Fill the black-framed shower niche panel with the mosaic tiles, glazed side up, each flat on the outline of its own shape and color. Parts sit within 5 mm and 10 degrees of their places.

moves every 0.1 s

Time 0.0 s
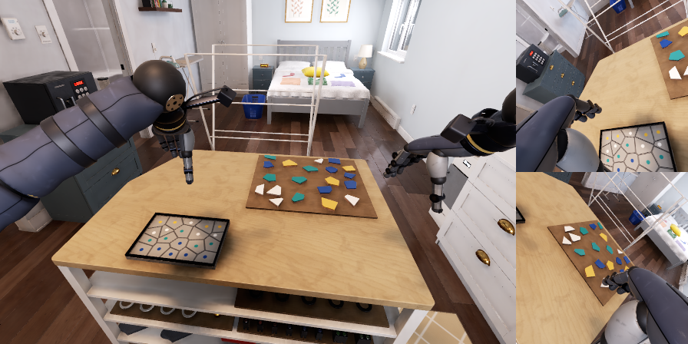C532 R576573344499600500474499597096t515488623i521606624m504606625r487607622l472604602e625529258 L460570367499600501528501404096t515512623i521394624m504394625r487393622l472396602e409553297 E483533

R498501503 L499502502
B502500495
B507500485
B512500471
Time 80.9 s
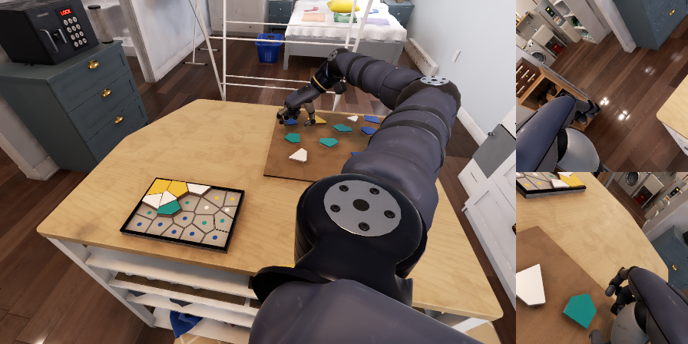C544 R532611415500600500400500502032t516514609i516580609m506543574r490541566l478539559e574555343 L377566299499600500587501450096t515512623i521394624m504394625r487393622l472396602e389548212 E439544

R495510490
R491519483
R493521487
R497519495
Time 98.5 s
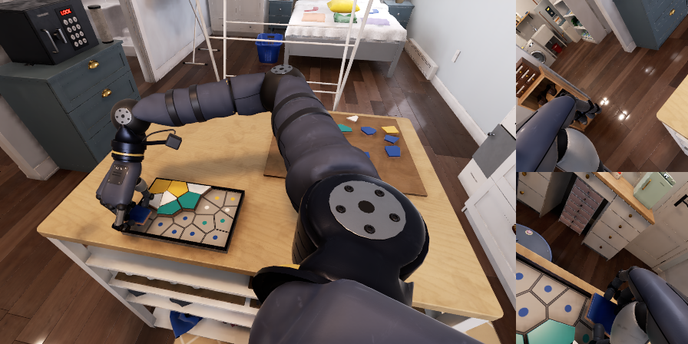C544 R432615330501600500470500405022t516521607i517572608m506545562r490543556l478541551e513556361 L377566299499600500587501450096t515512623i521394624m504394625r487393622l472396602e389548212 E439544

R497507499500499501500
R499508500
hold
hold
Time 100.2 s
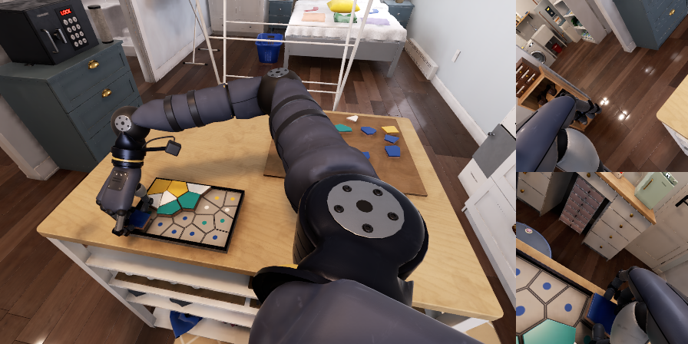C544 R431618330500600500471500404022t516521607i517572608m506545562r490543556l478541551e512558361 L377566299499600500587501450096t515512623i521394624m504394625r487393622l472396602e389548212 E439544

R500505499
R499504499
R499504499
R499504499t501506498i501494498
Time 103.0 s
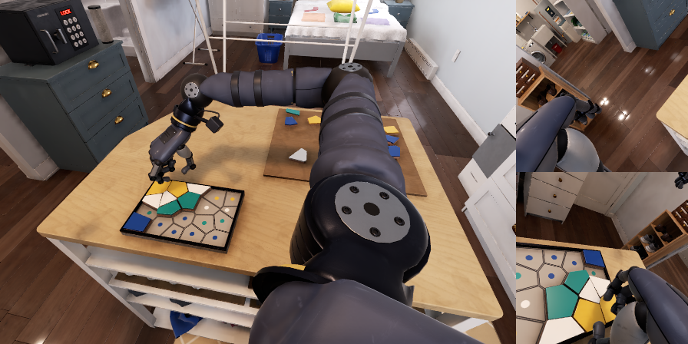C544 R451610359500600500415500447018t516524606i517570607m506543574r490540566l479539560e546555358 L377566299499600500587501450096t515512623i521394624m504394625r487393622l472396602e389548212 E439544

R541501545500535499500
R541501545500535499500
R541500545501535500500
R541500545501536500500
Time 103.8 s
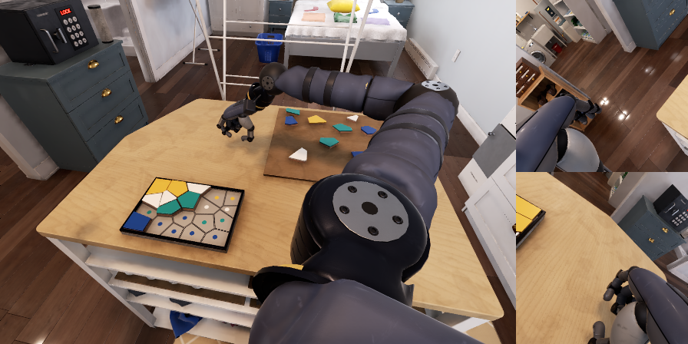C544 R488609397500600500412500548018t516524606i517570608m506543574r490540566l479539560e575557342 L377566299499600500587501450096t515512623i521394624m504394625r487393622l472396602e389548212 E439544

R541500545500536499500
R542501545500535499500
R541501546501535499500
R541501546501536499500
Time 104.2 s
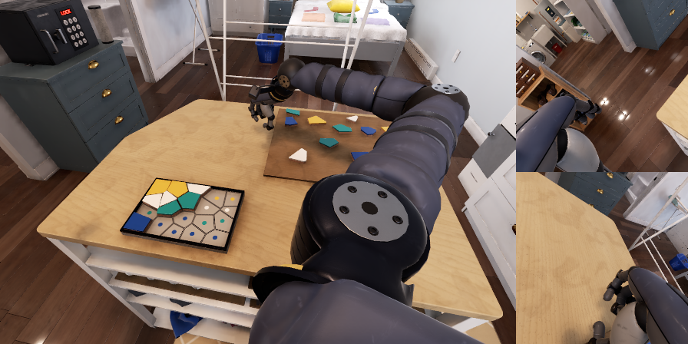C544 R506609417500600500449500586018t516524606i517571608m506543574r490540566l479539560e577557340 L377566299499600500587501450096t515512623i521394624m504394625r487393622l472396602e389548212 E439544

R540501545500536500500
R540502545500535500500
R540502546500535499500
R539502544500534498500
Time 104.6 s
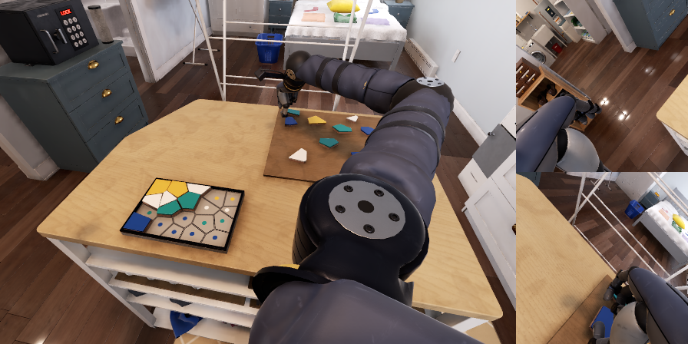C544 R525609436499600499500501600018t516524606i517571608m506543574r490540566l479539560e571556345 L377566299499600500587501450096t515512623i521394624m504394625r487393622l472396602e389548212 E439544

R535503540501532499500
R528504533501527499500
R521504525500520499500
R513504515500512499500
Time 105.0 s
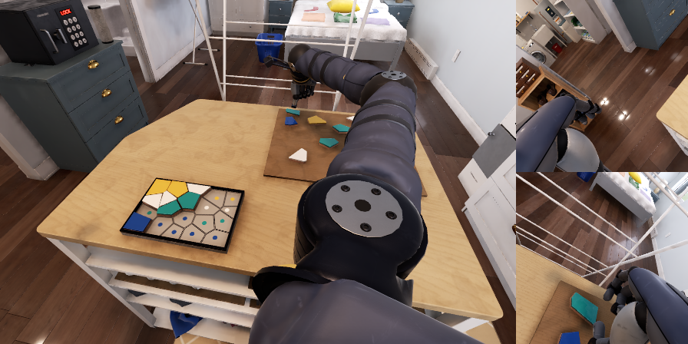C544 R538610450499600500539501592018t516524606i517571608m506543574r490540566l479539560e559556352 L377566299499600500587501450096t515512623i521394624m504394625r487393622l472396602e389548211 E439544

R505504508501506499500
R501503503
hold
hold
hold
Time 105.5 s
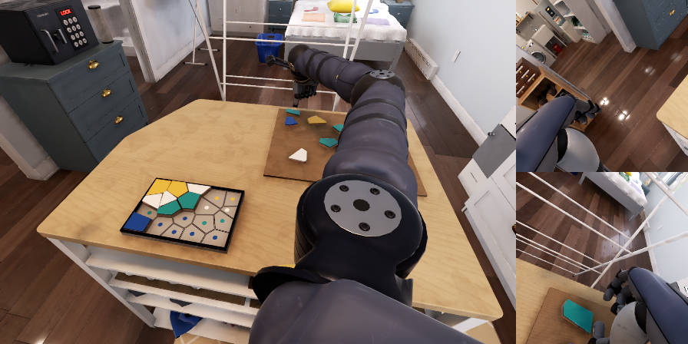C544 R540611452500600500544500590018t516524606i517571608m506543574r490540566l479539560e557556354 L377566299499600500587501450096t515512623i521394624m504394625r487393622l472396602e389548212 E439544

hold
R490512502
R482522504
R485524504499500500500
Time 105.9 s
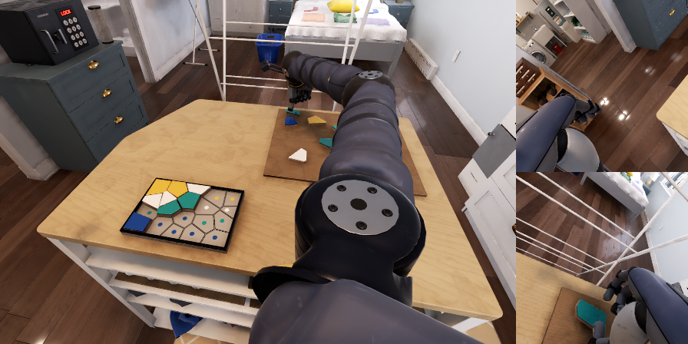C544 R535617453500600500543500590018t516524606i517571608m506543574r490540566l479539560e553557355 L377566299499600500587501450096t515512623i521394624m504394625r487393622l472396602e389548212 E439544

R495520502
R500513500
R501508499
R501504500
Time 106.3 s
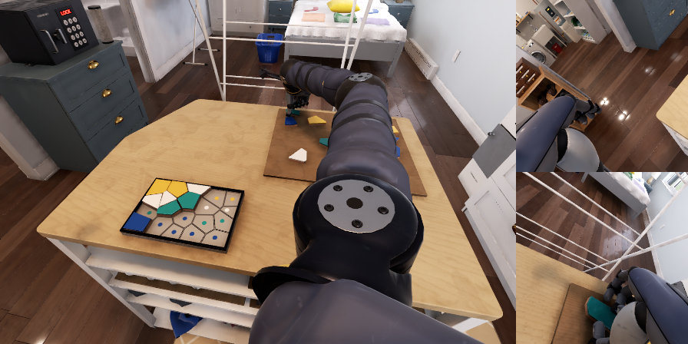C544 R535622454500600500544500590018t516524606i517571608m506543574r490540566l479539560e550559356 L377566299499600500587501450096t515512623i521394624m504394625r487393622l472396602e389548212 E439544

R500503500
hold
Rt501504500i500496500
Rt501505500i501490500
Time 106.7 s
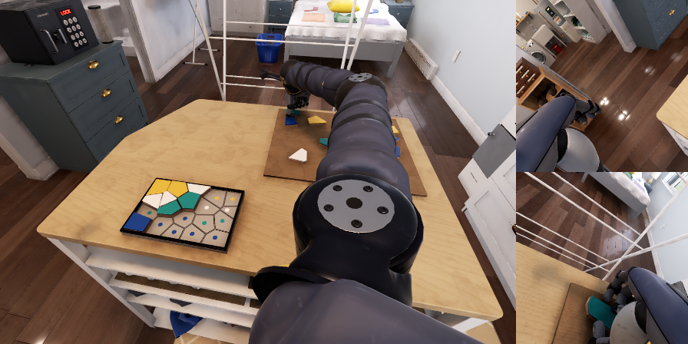C544 R535622454500600500544500590015t517525606i517568608m506543574r490540566l479539560e550559356 L377566299499600500587501450096t515512623i521394624m504394625r487393622l472396602e389548212 E439544

Ri501495500
Ri501495500
Rt500500499i500498499
Rt500502499i500495498m500500498r500500498l500500498
Rt500506497i501493496m500500497r500500497l501500497
Rm500500497r500500497
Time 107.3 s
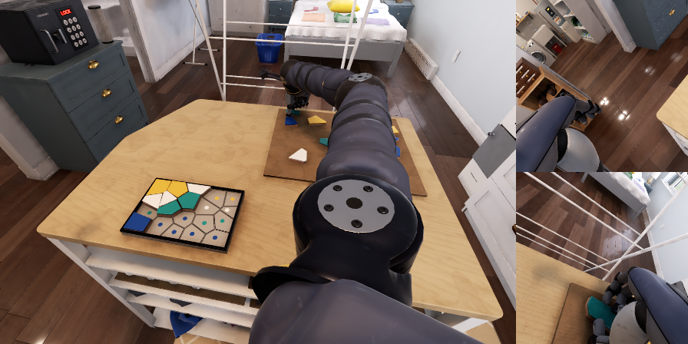C544 R535622454500600500544500590012t517527606i517565608m506544572r490540564l479539558e550559356 L377566299499600500587501450096t515512623i521394624m504394625r487393622l472396602e389548212 E439544

Rm500500497r500500497l501501497
Rt500505498m500500497r500500497
Rm500500497r500500497l500500498
Rm500500497r500500497l500500498
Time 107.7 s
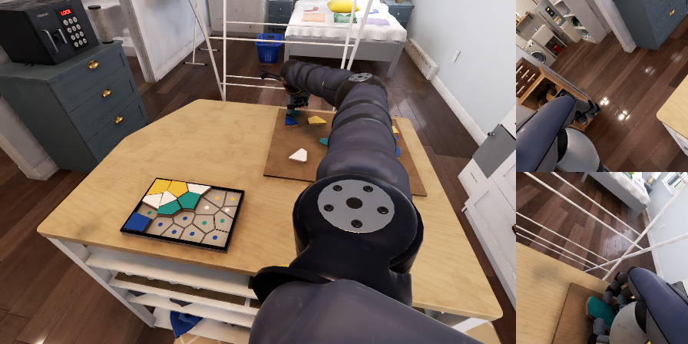C544 R535622454500600500544500590011t517527606i517565608m506544568r490540561l479540555e550559356 L377566299499600500587501450096t515512623i521394624m504394625r487393622l472396602e389548212 E439544

hold
R500500500m500500497r500501497l500501498
R500494500
R500488500
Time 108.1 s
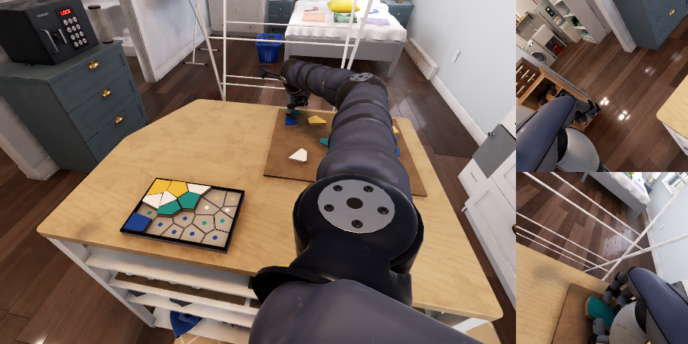C544 R535621453500600500544500590011t517527607i517565608m506544565r490541558l479541552e551559356 L377566299499600500587501450096t515512623i521394624m504394625r487393622l472396602e389548211 E439544

R496485496501497500500m500501498r500501499l500501499
R491485490500492500500
R484488481500485500500
R477491472500479500500r499501499
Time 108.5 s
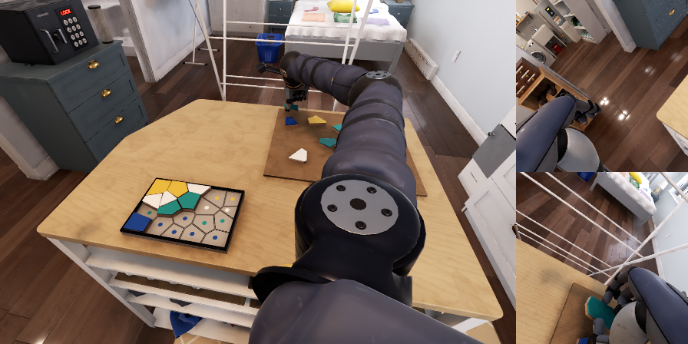C544 R531614449500600500533500595012t517527607i517565608m506545563r490542557l478542551e558557353 L377566299499600500587501450096t515512623i521394624m504394625r487393622l472396602e389548211 E439544

R469495462500471500500e534498483
R462497455500466500500e532501481 Le500499501
R459499452499463501500e527502483
R458500451499462501500e520501486
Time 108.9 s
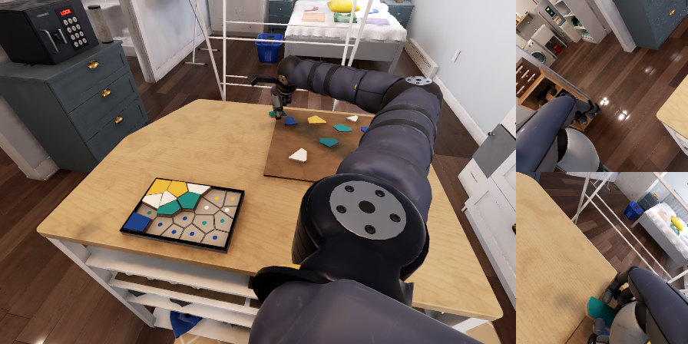C544 R516612432500600501486499599012t517527607i517565608m506545563r490542556l478542551e570556346 L377566299499600500587501450096t515512623i521394624m504394625r487393622l472396602e389548212 E439544

R459502451499463500500e515501489
R459501452499463501500e509501493
R459501452499463501500e505501496
R459501451499462501500e500501500
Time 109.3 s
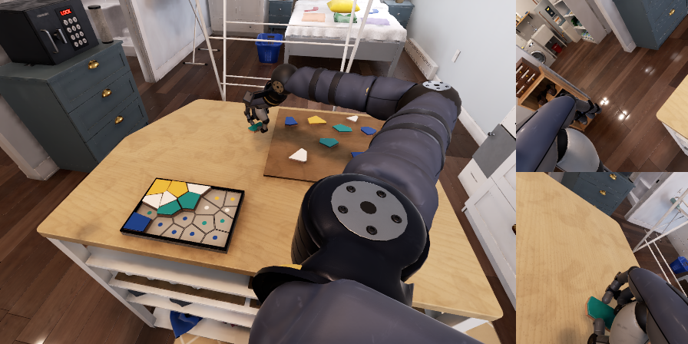C544 R498612411500600500436500577012t517527607i517565608m506545563r490542556l478542551e575557342 L377566299499600500587501450096t515512623i521394624m504394625r487393622l472396602e389548212 E439544

R458502451499462500500e495501504
R458502452499463500500
R458501452499463501500
R458501452499463501500
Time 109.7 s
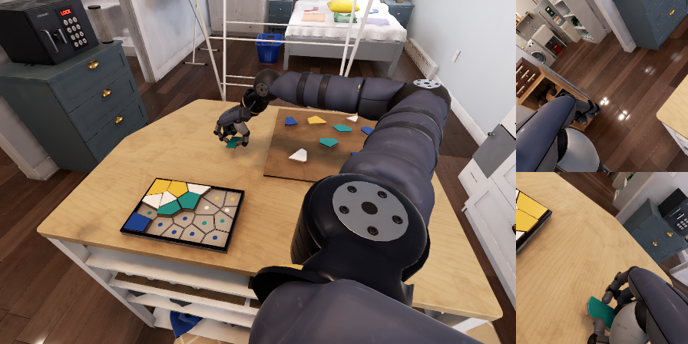C544 R480612391500600500405500532012t517527607i517565608m506545563r490542556l478542551e571557345 L377566299499600500587501450096t515512623i521394624m504394625r487393622l472396602e389548212 E439544

R458501451499462501500
R459501451499462500500
R459501451499463500500
R458501452499463500500
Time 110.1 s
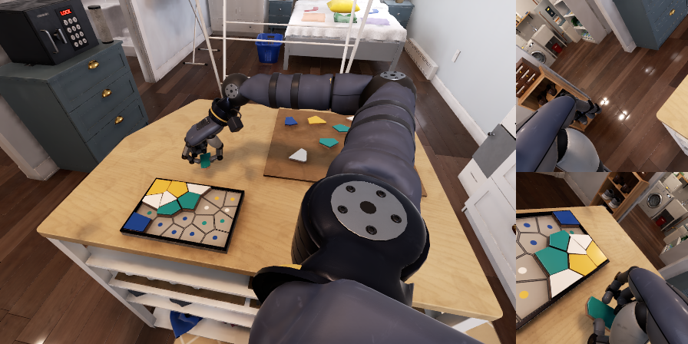C544 R462612371501600500403501477012t517527607i517565608m506545563r490542556l478542551e558556353 L377566299499600500587501450096t515512623i521394624m504394625r487393622l472396602e389548212 E439544

R458501452500463501500
R459501452500464501500e448497516 Le501497502
R461502454499465500500e444496513
R464502458499467500500e443496508
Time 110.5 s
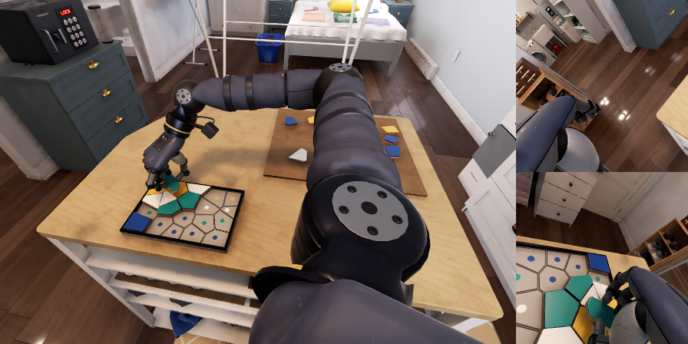C544 R444612351500600500429500430012t517527607i517565608m506545563r490542556l478542551e536555360 L377566299499600500587501450096t515512623i521394624m504394625r487393622l472396602e389548212 E439544

R471504465499473500500
R478504473500480500500
R487504483500488500500
R493504492500495501500
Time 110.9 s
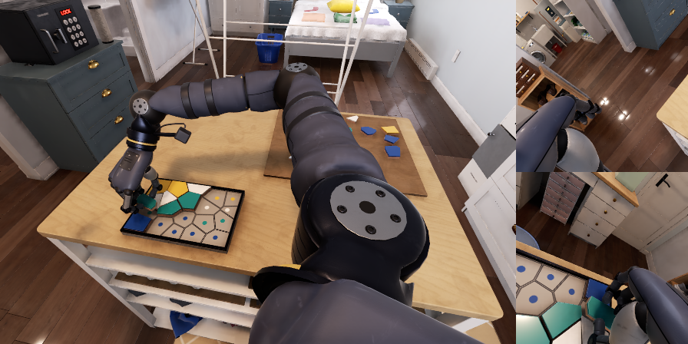C544 R434614339501600500454500411012t517527607i517565608m506545563r490542556l478542551e519556361 L378566299499600500587501450096t515512623i521394624m504394625r487393622l472396602e389548212 E439544

R498506498500498501500
R500508499
R500506500
hold
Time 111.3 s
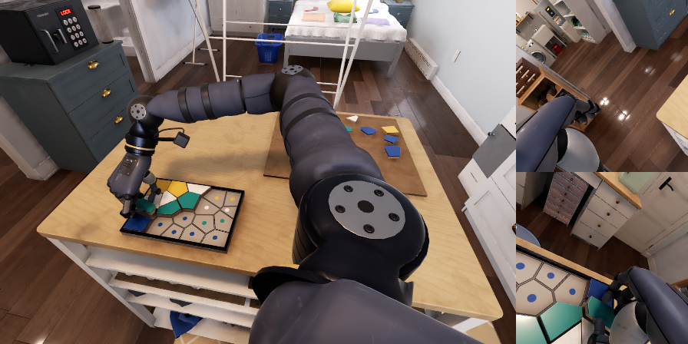C544 R433616338500600500456500410012t517527607i517565608m506545563r490542556l478542551e518557361 L377566299499600500587501450096t515512623i521394624m504394625r487393622l472396602e389548212 E439544

hold
hold
R500502499
R500504499
R500505499
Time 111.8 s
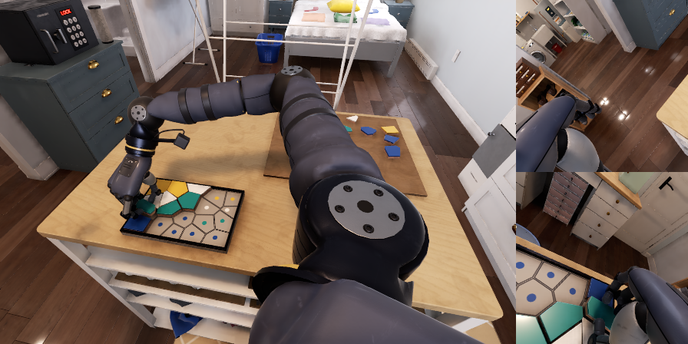C544 R433617338500600500456500410012t517527607i517565608m506545563r490542556l478542551e518557361 L377566299499600500587501450096t515512623i521394624m504394625r487393622l472396602e389548212 E439544

R500506499
R500505500
R500505500
R500504500
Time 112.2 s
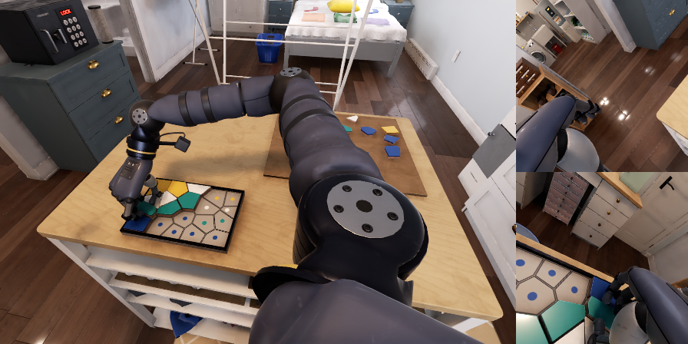C544 R433619338500600500456500410012t517527607i517565608m506545563r490542556l478542551e518558361 L377566299499600500587501450096t515512623i521394624m504394625r487393622l472396602e389548212 E439544

R500504500t500504498i501495498
Rt500501499i500498499
Rt500499500i500501500
R500501500t500497500i500502500
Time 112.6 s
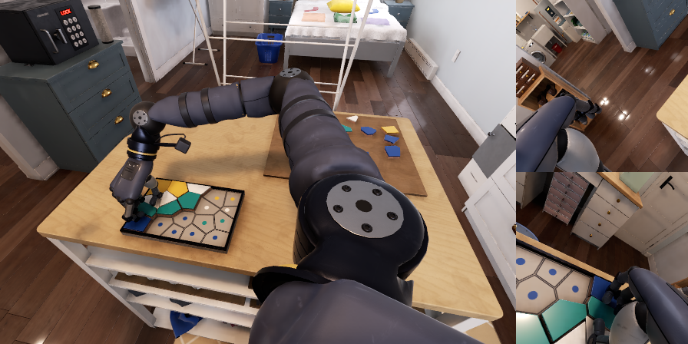C544 R433619338500600500456500410013t518527607i517565608m506545563r490542556l478542551e518558361 L377566299499600500587501450096t515512623i521394624m504394625r487393622l472396602e389548212 E439544

Ri500503500
Rt500499500m500499504r500500503l500499502
R500500500m500500506r500499504l501497503
R500494500m500500506r501497504l501498505
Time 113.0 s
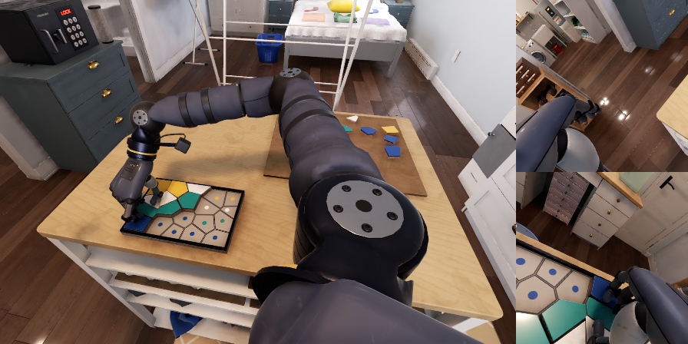C544 R433619338500600500456500410016t518525607i517568608m506544568r490541560l478539554e518558361 L377566299499600500587501450096t515512623i521394624m504394625r487393622l472396602e389548212 E439544

R499487501m500500506r500499505
R493480507m500499505r500500504l500500502
R487478513r500501503l500500502
R489485510m500500502r500500502
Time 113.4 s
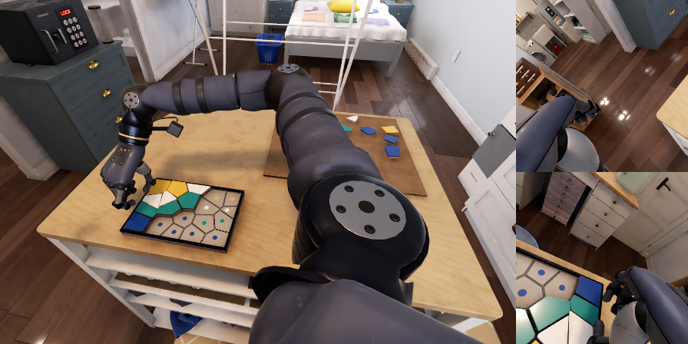C544 R429610342499600500455500410015t518525607i517568608m506543573r490541564l478539558e516556361 L377566299499600500587501450096t515512623i521394624m504394625r487393622l472396602e389548212 E439544

Rr500500502l500500502
R500501500
hold
R501501500t499496500i499504500l501500501
